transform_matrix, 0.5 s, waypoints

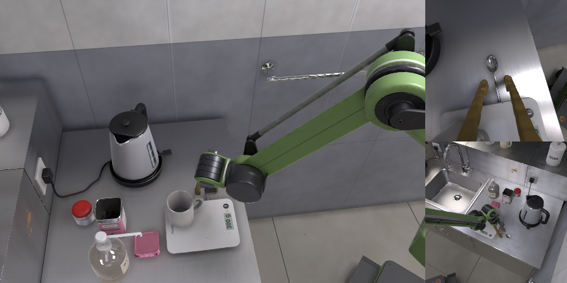R 272 -788 18, -27 -26 -93, -70 71 0, 38. Camera 875 -326 1145, -53 -39 -76, -61 80 2
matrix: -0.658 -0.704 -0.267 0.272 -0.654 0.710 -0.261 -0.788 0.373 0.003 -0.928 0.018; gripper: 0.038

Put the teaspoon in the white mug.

matrix: -0.663 -0.698 -0.272 0.272 -0.648 0.716 -0.258 -0.788 0.375 0.005 -0.927 0.019; gripper: 0.018
